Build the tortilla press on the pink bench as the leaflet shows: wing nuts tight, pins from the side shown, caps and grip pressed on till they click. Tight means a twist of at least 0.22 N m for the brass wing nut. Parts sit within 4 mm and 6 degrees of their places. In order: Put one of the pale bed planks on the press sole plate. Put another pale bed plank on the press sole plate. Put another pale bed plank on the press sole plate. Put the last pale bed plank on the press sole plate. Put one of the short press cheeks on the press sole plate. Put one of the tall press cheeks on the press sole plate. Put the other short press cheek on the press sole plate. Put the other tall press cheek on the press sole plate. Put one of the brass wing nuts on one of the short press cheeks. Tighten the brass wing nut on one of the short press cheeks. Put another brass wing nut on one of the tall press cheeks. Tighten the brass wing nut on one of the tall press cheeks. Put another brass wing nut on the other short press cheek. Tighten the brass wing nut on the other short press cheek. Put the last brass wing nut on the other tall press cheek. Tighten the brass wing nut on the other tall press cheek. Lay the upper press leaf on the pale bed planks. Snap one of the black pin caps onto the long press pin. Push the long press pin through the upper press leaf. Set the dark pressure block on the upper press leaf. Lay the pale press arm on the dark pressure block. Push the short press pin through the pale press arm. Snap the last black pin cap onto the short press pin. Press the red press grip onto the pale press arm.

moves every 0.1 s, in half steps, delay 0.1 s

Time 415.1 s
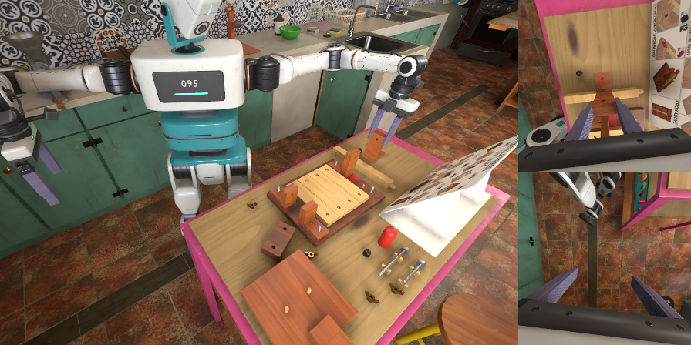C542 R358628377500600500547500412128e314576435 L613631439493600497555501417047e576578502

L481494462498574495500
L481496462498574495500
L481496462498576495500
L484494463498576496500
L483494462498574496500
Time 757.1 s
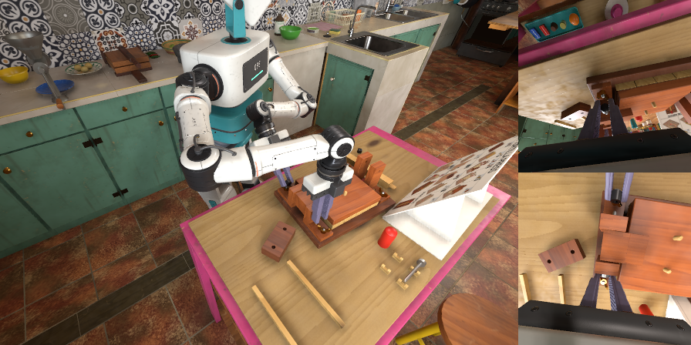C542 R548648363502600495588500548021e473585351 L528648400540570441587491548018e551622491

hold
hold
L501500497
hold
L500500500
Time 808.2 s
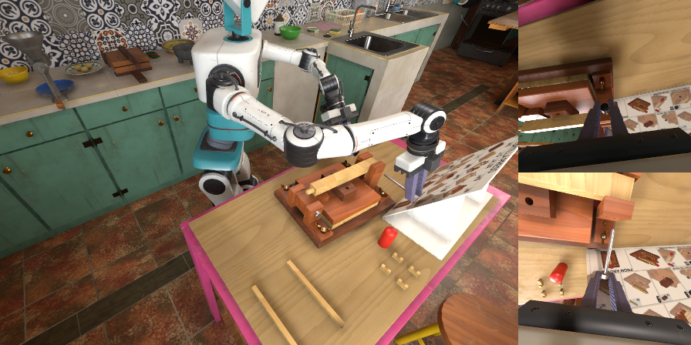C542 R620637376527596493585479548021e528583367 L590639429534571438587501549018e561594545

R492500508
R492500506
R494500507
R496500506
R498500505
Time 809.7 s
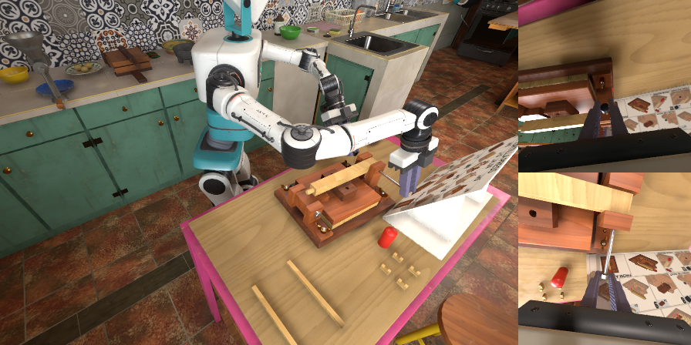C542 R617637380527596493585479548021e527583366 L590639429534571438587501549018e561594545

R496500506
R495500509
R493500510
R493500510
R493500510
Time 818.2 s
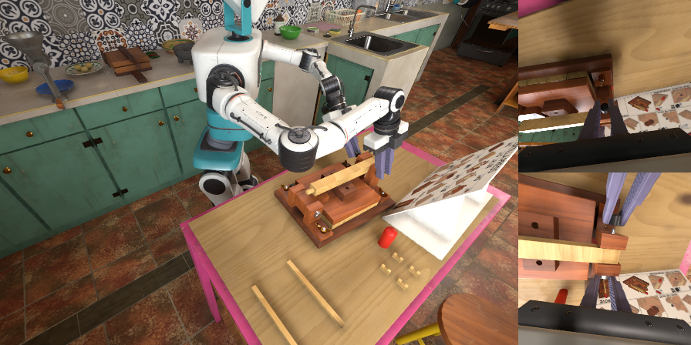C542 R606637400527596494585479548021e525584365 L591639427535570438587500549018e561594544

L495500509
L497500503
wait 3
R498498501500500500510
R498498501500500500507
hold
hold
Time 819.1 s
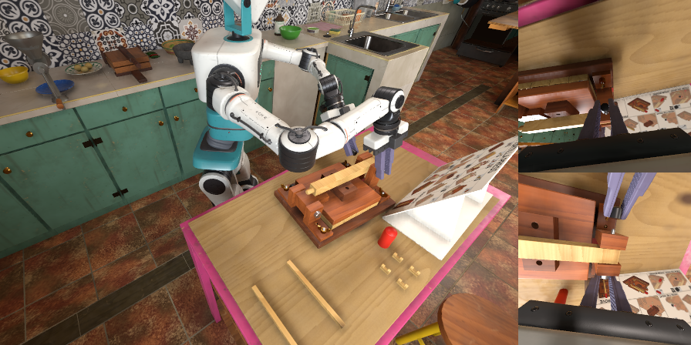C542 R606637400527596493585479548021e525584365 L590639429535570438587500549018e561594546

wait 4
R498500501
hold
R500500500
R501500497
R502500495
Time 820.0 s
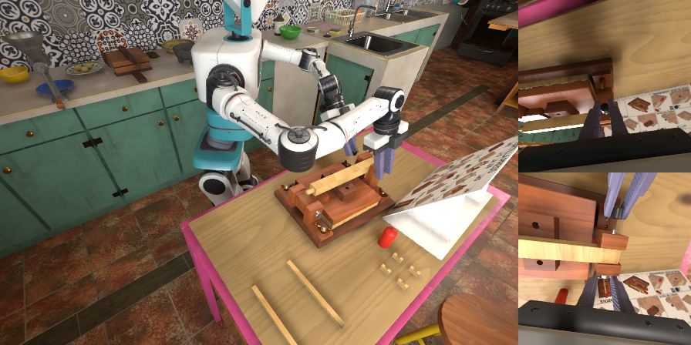C542 R606637400527596494585479548028e525584365 L590639429535570438587500549018e561594546

hold
R503500497
R502500499500500500472
hold
hold
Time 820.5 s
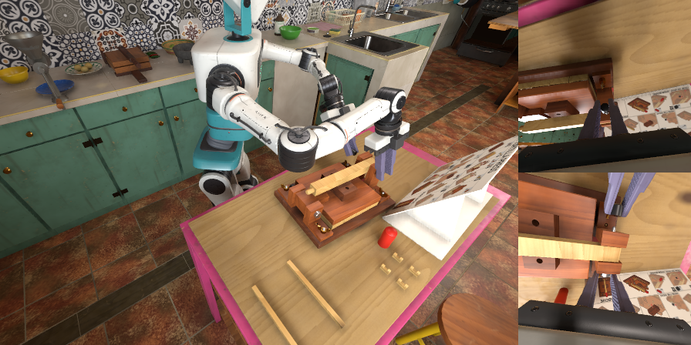C542 R607637399527596494585479548028e525584365 L590639429535570438587500549018e561594546

hold
hold
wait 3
R499500503
R497500503
R497500503
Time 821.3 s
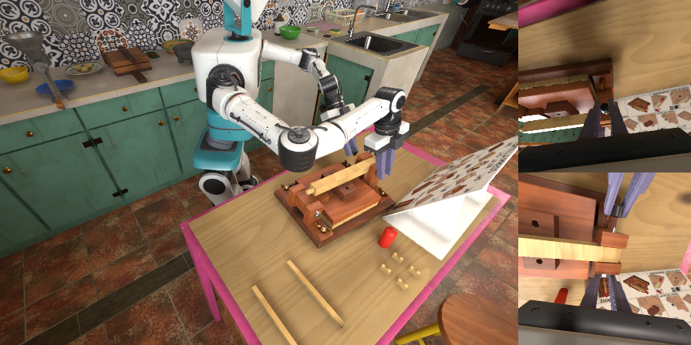C542 R607637399527596494585479548021e525584365 L590639429535570438587500549018e561594546

R497500503
hold
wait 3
L502500499
L505500496
L505500491
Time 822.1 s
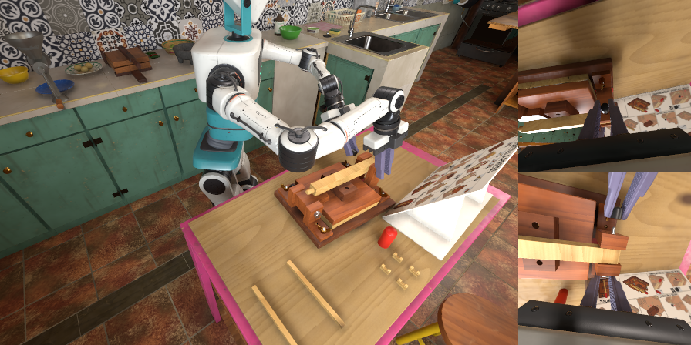C542 R606637400527596494585479548021e525584365 L590639429535570438587500549018e561594546

L505500491
L505498491
L502498490502500499500
L502500490
L505500491
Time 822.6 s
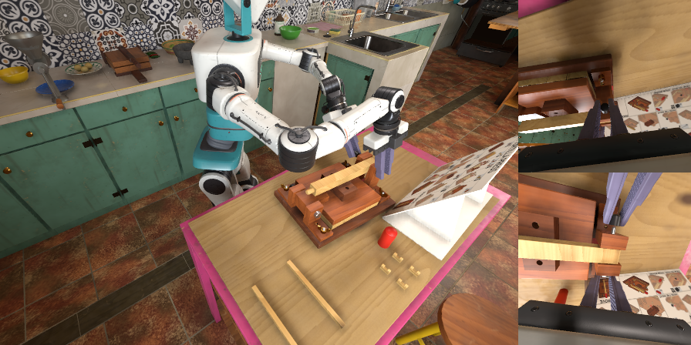C542 R606637400527596494585479548021e525584365 L592638426535571438587499549018e561594543

L505500491
L505498491
L506498493
L503498497
hold
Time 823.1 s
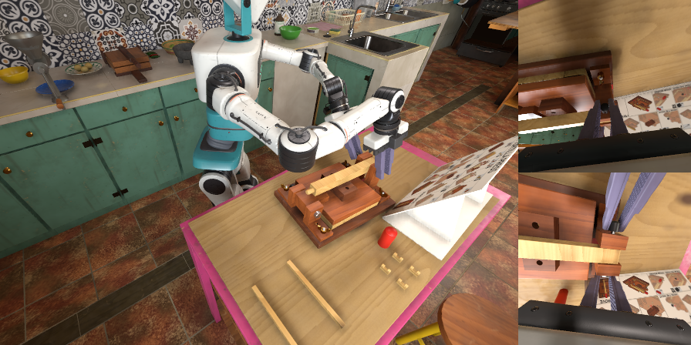C542 R606637400527596494585479548021e525584365 L593639424535571439587499549018e561594540

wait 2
L501500497
R497500503
L503500497
R496500506 L504498494
R495500509 L503498492
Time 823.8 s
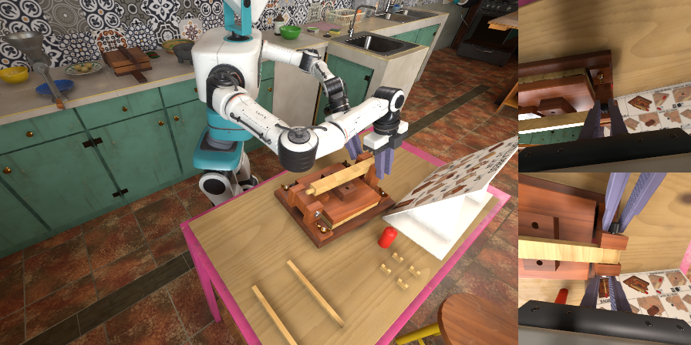C542 R606637400527596493585479548021e525584365 L593639424535571439587499549018e561594540

L504498489
L506498489
R494500511
hold
L506498489
hold
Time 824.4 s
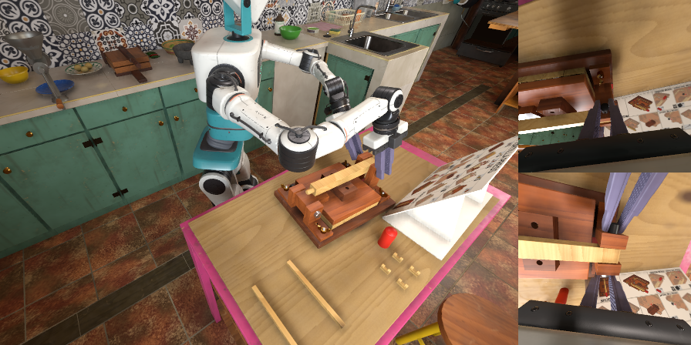C542 R606637399528596492585479548021e525584365 L593639424534572439587499549018e561593539

hold
R495502509 L502498495
R498502505 L498498501e501494508
R499500503 L498498501
R498500501 L500498500498500501500
L500500500
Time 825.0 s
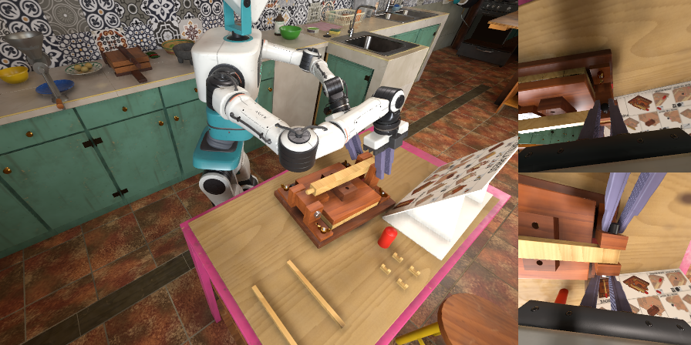C542 R606637400527596493585479548021e525584365 L593639424535571439587499549018e561593540

hold
R498500501500498500512 L500500500500500500515
hold
hold
hold
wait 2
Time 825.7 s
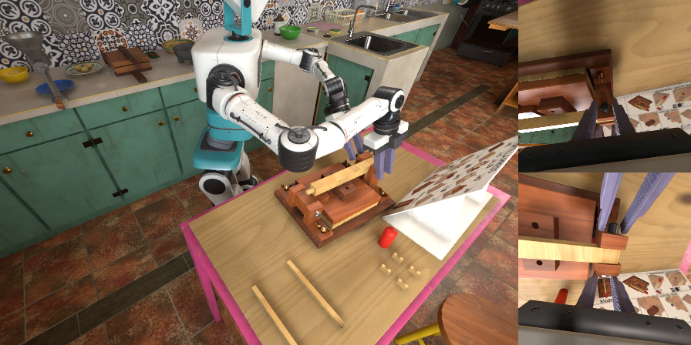C542 R606637400527596494585479548032e525584365 L593639424534571439587500549033e561593540

hold
hold
R496480500 L495480509
R491460495500502500524 L490460517
R492454488505514496500 L487454534502496504500
R494466476511528491500e473488479 L485462550504494509500
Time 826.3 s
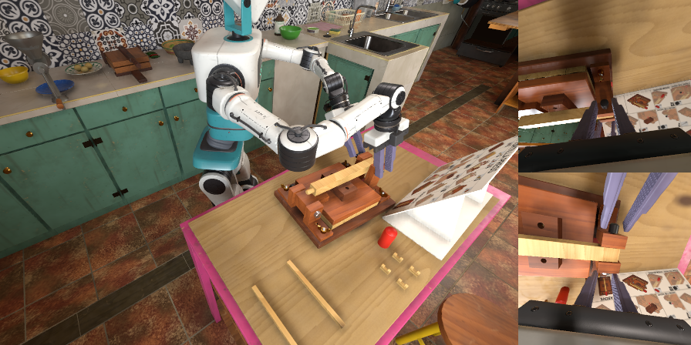C542 R605633399527596493585479548033e524582364 L592634426534571438587500549033e562591542

R493484459518544486500e455494468 L482476574507490515500
R492500449525556482500 L479488595507486516500
R494510443530562480500 L477496605508486518500
R496514443532564479500 L477500606509486520500e488486576
R496514443533562481500 L478502608509484520500e483484575
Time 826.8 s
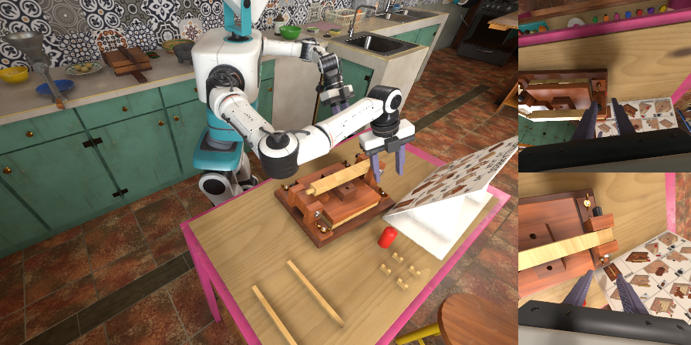C542 R603630388539592497592461503056e512582356 L587628447531578446581508558033e561587558

R494516442536560482500 L478502608509484520500e478488578
R494516442540560482500 L478502608510484517500e473488578
R496516443542558481500 L476502609510484517500
R496516443543556483500 L476502609511482519500
R494516443544556485500 L478502608513482518500
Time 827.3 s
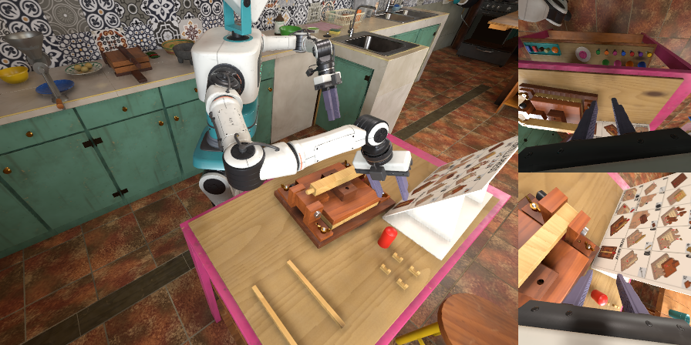C542 R602634372554584502567458439056e494583350 L581628477525586456569515570033e555583580

R494516443545554484500 L478500608512482517500
R495516445546550486500 L477500611512482517500
R495512450543544488500 L477500611512482517500
R495510460535534491500 L478500608511482515500e444482560
R497508473524522494500 L476502609513482514500
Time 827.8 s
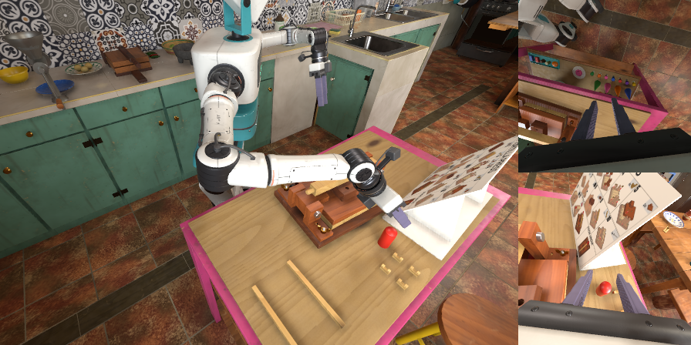C542 R601638357567574506523487403056e481581348 L575628507518593469554517583033e542581598

R498504486514514496500 L476500609513482514500
R499502492507508497500 L477500611513482514500
L477500611513482514500
R499500498500500500500 L476498609515480513500
L478498608514480511500
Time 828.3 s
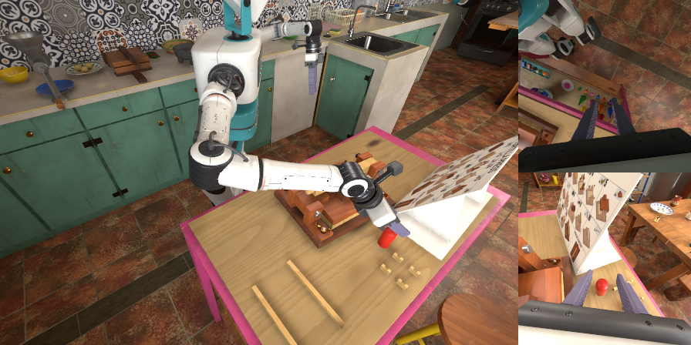C542 R600639353571570507510500400056e478580347 L568628537510598481536514592033e524578612

L478500608514480511500
L478500608514480511500
L479498601513482510500
L483498589512486508500
L486498567511488506500
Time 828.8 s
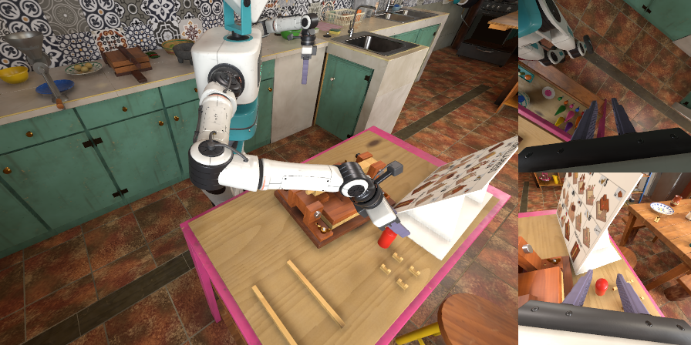C542 R600639353570571507510500400056e478580347 L562627566503600494518505598033e507577620

L490498546509492505500
L495500524505496502500
hold
hold
hold
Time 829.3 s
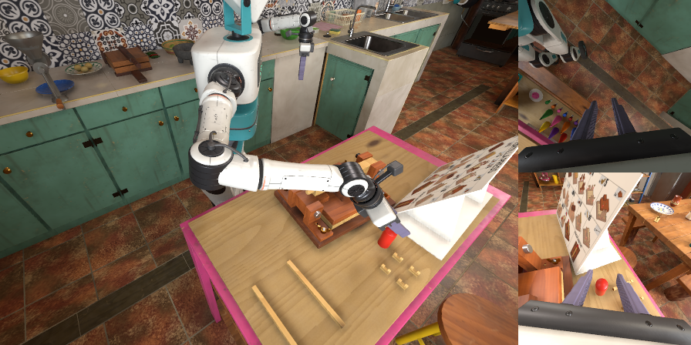C542 R600639353570571507510500400056e478580347 L560627577500600500511500599033e502577621

R501516502
R500532504
R500534504
R501530502
R500528500
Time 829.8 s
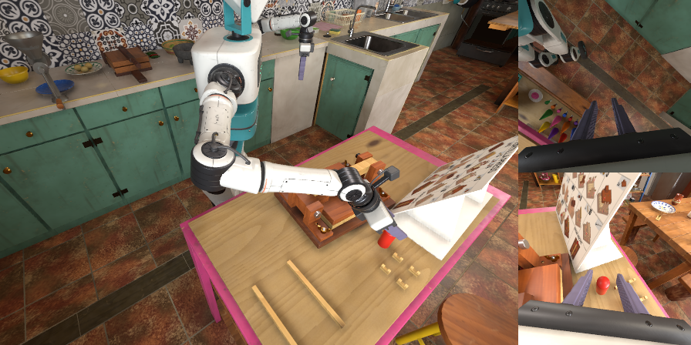C542 R600645353570571507510500400056e479581347 L560627577500600500511500599033e502577621

R498528501
R500526500
R500526500
R500526500
R499524498
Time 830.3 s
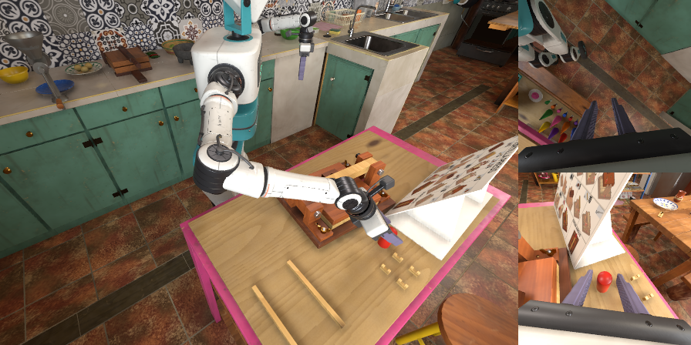C542 R600652354570571507510500401056e481583348 L560627577500600500511500599033e502577621

R500514500
hold
hold
R500500500500500500460
R500500500500500500460
R500500500500500500460
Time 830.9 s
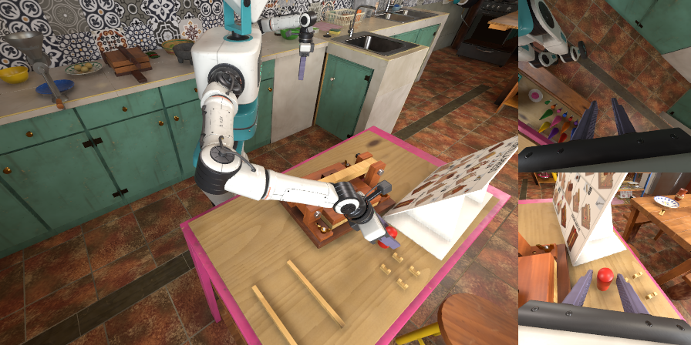C542 R600655354570571507510500400056e481584348 L560627577500600500511500599033e502577621

hold
R500500500500500500460
R500500500500500500490
R500500500500500500490
R500500500500500500490
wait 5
R500478500
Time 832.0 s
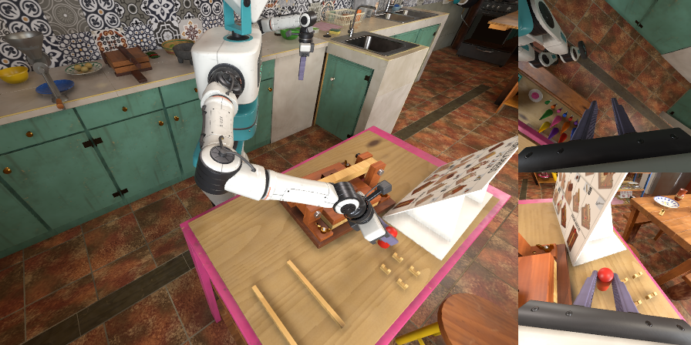C542 R600655354570571507510500400034e481584348 L560627577500600500511500599033e502577621

R497454499
R492436497503502501500
R482430495510508502500
R465438489528524505500
R446450482546538506500
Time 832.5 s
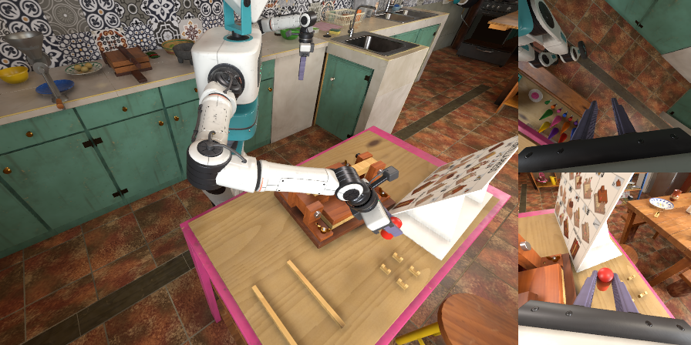C542 R597641353570571507504506400034e477580347 L560627577500600500511500599033e502577621

R432468480556546508500
R423482480559546509500e432472509
R421488485558546511500
R420488492556546512500
R419490499555546515500
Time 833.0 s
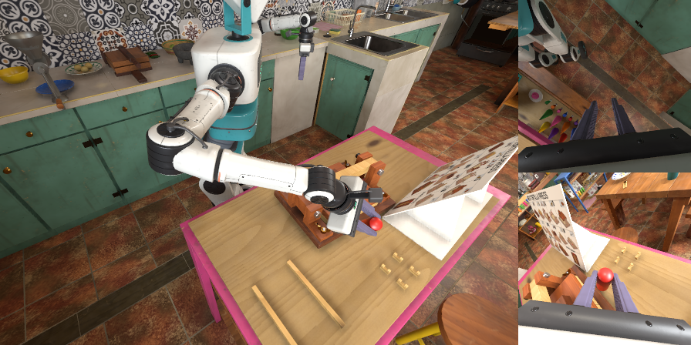C542 R577634348569571514461553424034e460572349 L560627577500600500511500599033e502577621

R420488507555546515500
R420488516555546515500
R421488524556546517500
R424488532554546518500
R427488537555546519500e447468539
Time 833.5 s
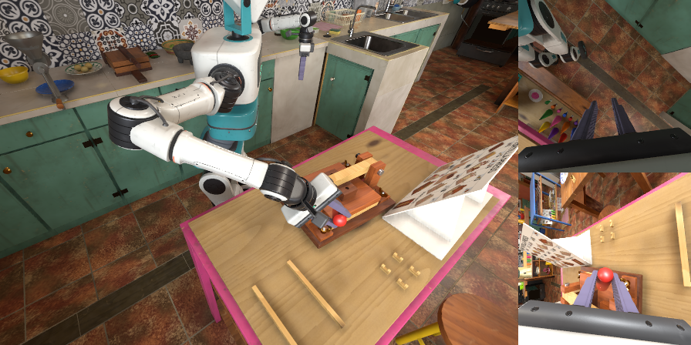C542 R555630352567571521430570484034e442562357 L560627577500600500511500599033e502577621

R429490543555546519500e451468542
R433490547553546520500e457460546
R436490553554546522500e462458548
R439490556554546522500e467462548 L501500502
R445506553552546523500
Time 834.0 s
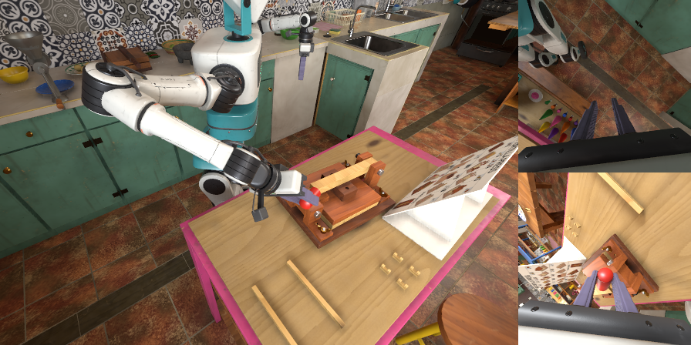C542 R536627365565571528427547550034e429551370 L560627577500600500511500599033e502578621

R455524546550544524500
R475540528545538522500
R491548510537530519500
R498540501525522513500
R500524500512512508500
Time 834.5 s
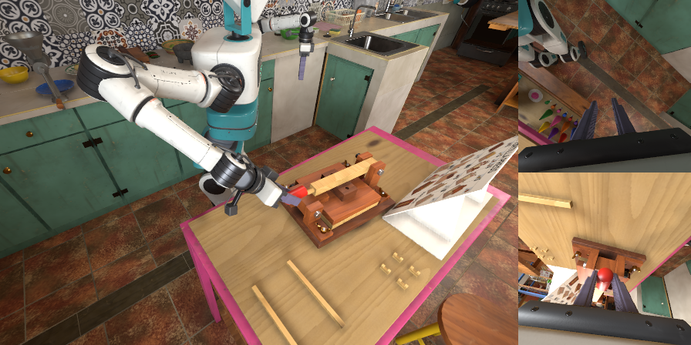C542 R528636373562571534448505585034e428545374 L560627577500600500511500599033e502577621

R498510501504506505500
R500504500
hold
R500500500502500499500
hold
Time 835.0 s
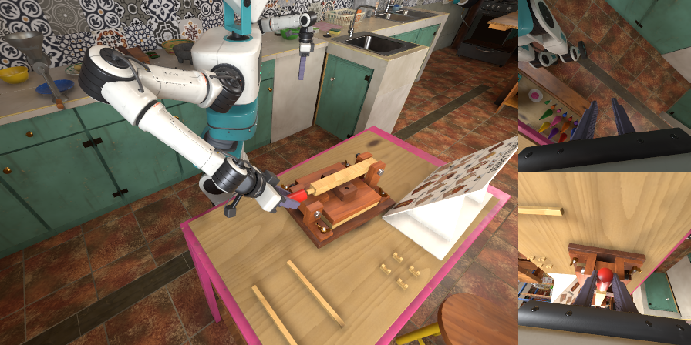C542 R528638373562571534451500587034e430545372 L560627577500600500511500599033e502577621

R500500500500500500500
hold
hold
R503500501
R506500504
R509500505
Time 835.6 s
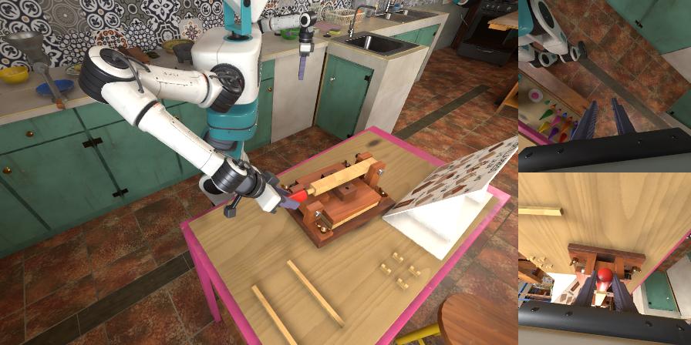C542 R528638373562571534451500587034e430546371 L560627577500600500511500599033e502577621

R511498504501502497500
R511498504
R510500507500500500500
R510500507
R510500507
